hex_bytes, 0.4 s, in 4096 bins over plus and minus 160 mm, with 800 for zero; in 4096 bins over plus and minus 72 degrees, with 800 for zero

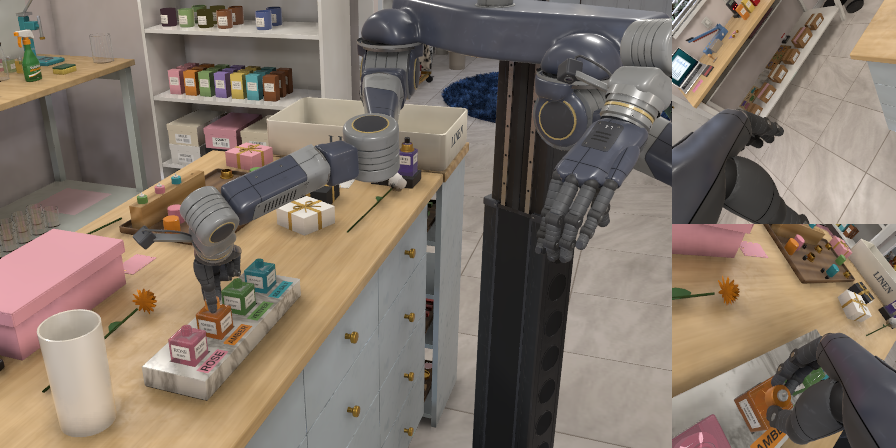R -233 634 1127, -1 100 2, -15 -2 99, 17, tips 15 31 124, 23 63 126, 6 63 125, -10 43 56, -22 42 51. L 278 387 831, 0 100 0, 77 0 64, 96, tips 15 12 123, 21 -106 124, 4 -106 125, -13 -107 122, -28 -104 102. Base. Camera 737, -1 40 91, 100 3 0

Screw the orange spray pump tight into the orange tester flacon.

7F67F88017FA8095F9B857E675B81C80D88080F8008708107FE7E97FE8008008008027FB801800800800000800800800800800800800800800800800800800800800800800800
